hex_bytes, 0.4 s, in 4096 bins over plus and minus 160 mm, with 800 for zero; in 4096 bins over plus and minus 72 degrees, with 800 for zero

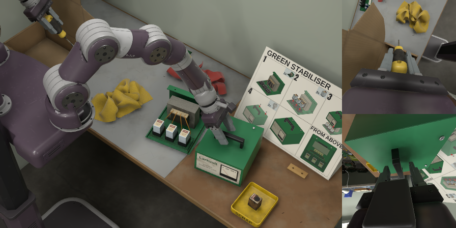R 186 1352 1074, 45 87 -22, 45 0 89, 54. L -428 1213 1472, 50 87 -4, -43 21 -88, 33. Base. Camera 2313, 0 76 65, 100 0 0

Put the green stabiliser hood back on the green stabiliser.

8008007FB800800800F9B800800800800800800FFF800800800
